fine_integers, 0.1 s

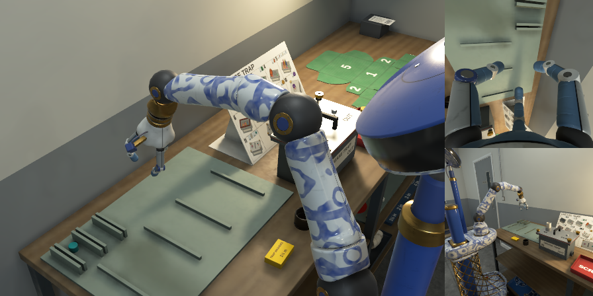R 641 -65 279, 31 0 -95, 84 -46 28, 58, tips 0 -37 146, 32 18 147, -32 19 147. Base. Camera -135 629 1057, 50 -64 -59, -79 -61 -1
64134,-6537,27855,25195,15369,4068,5824,0,-3698,14646,3211,1829,14698,-3239,1875,14672,0,0,0

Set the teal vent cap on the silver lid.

64134,-6607,27850,25202,15373,4077,5819,0,-3660,14644,3215,1840,14692,-3245,1886,14666,0,2217,-1
